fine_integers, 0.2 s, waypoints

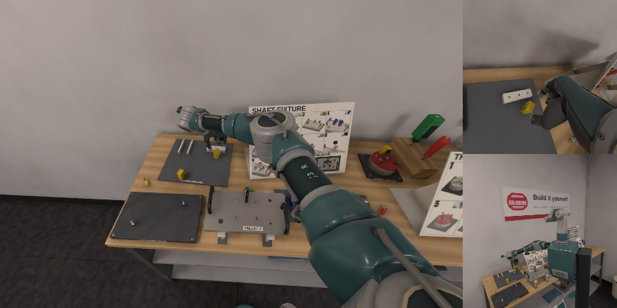R 706 -165 91, 0 0 -100, 33 -95 0, 25, tips 15 19 124, 15 74 126, 6 44 75, -10 40 66, -21 39 60. Base. Head -20 47. Camera 131 -30 666, 64 -23 -73, -34 -94 0
70562,-16534,9135,30982,5188,42,2481,1503,1911,12419,1495,7417,12561,581,4366,7453,-972,4010,6589,-2150,3856,5953,0,0,0,-3485,8203

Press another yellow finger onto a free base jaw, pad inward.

70629,-16592,7745,30967,5182,100,2482,1520,1958,12500,1553,7410,12556,572,4368,7464,-976,4070,6569,-2125,3858,5896,0,-5,0,-3480,8202
